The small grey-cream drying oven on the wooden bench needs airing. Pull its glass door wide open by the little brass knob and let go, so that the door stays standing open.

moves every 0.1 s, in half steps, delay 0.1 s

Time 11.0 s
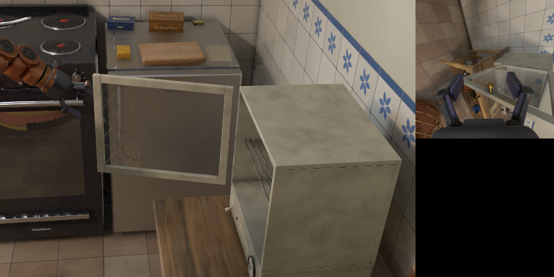C532 R423713640577562516563422497094e359666573

R431482522502484501500
R434484516502484499500
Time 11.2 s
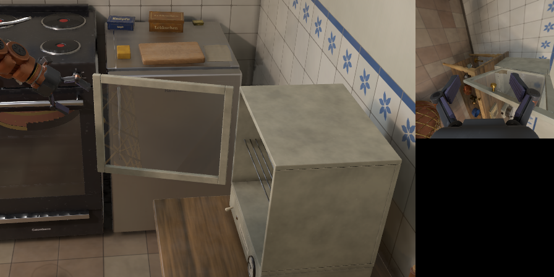C532 R418711643576562520563423499096e357664573

R445488511502488499500
R460492506501492502500
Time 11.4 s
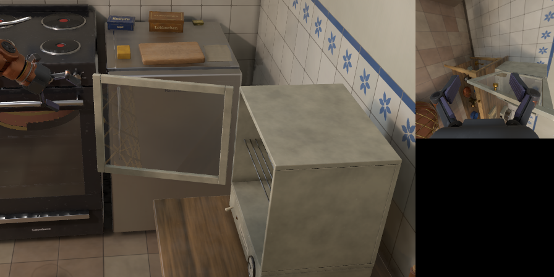C532 R409709644575561526563422503096e353660570

R482496503
hold
